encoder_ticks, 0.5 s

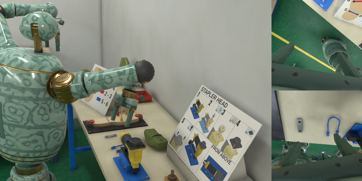R joints 123 45 -127 115 -90 93 -155, 375 -227 102, -40 -1 -92, 6 -100 -1, 85. L joints 11 131 5 103 163 -103 46, 404 428 332, 0 0 -100, 0 -100 0, 110. Torso joints 260. Base. Camera -658 -1495 861, 62 70 -35, 75 -66 1
3450,2560,604,3356,1019,3104,288,85,2170,3543,2110,3224,3907,880,2567,110,260,0,0,2048

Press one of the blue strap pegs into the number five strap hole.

3324,2629,601,3295,1025,3265,160,85,2173,3543,2109,3225,3907,879,2567,110,260,0,0,2048
